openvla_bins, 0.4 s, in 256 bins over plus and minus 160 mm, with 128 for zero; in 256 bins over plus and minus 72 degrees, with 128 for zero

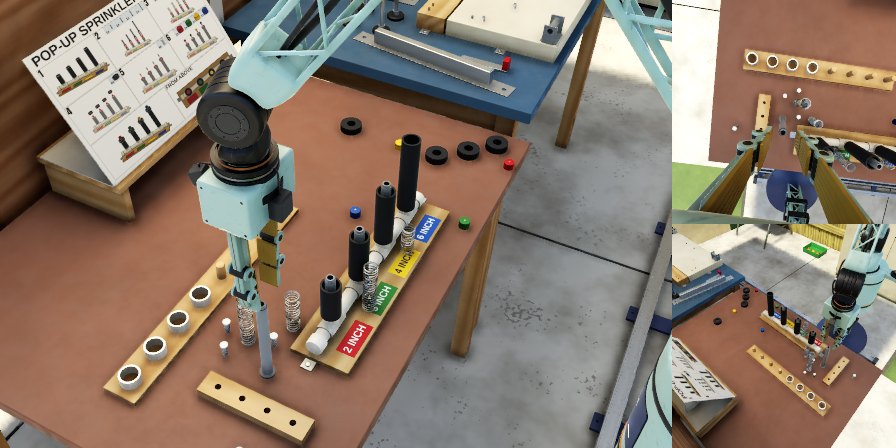R -117 92 1174, 1 71 70, 47 -62 63, 45. Camera 1109, 0 -72 -69

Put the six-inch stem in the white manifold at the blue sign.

126 132 131 128 128 128 65
